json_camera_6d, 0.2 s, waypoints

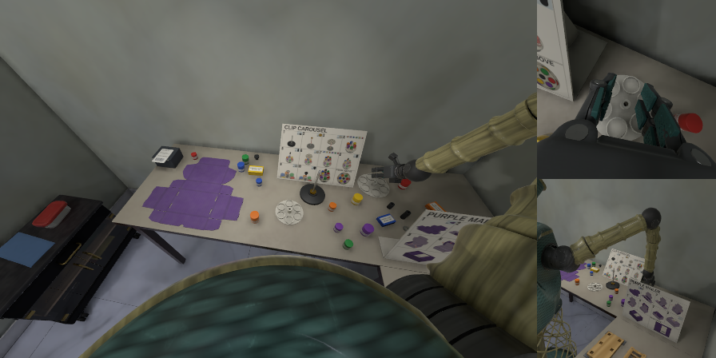R 569 -30 915, 1 1 100, 100 3 -1, 44. Base. Camera 780, 0 -65 -76
{"arm": {"position": [0.569, -0.030, 0.915], "rotation": [0.027, -1.000, 0.009, 1.000, 0.027, -0.007], "gripper": 0.044}, "base": [0.000, 0.000, 0.000]}

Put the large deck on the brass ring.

{"arm": {"position": [0.581, -0.030, 0.931], "rotation": [0.038, -0.999, 0.014, 0.999, 0.038, -0.032], "gripper": 0.044}, "base": [0.000, 0.000, 0.000]}
